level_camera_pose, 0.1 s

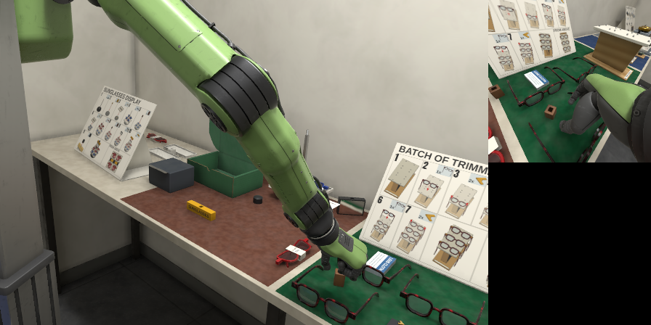R 246 507 753, 2 91 41, 97 8 -23, 26, tips 15 19 124, 15 75 125, 6 44 74, -9 41 65. Base. Camera 578, 2 34 94, 100 -7 0
R562627438502591541597508477026t500500500i500500500m500500500r500500500 B500500500

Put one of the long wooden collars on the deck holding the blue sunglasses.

R562627439502591542597508478026r499500500
